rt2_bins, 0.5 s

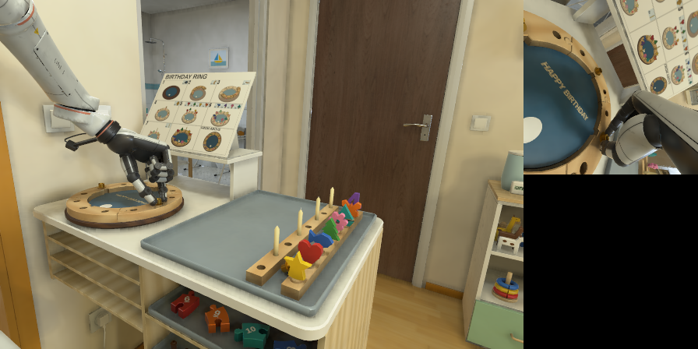R 588 253 62, 1 -48 -88, 100 0 1, 3, tips 23 47 177, 23 80 179, 9 63 95, -14 59 84, -31 58 76. Base. Camera 53 -385 326, 84 49 -24, 51 -86 4

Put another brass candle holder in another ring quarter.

0 129 128 127 128 128 128 244 128 122 129 128 134 129 128 128 128 128 128 128 128 128 128 128 128 128
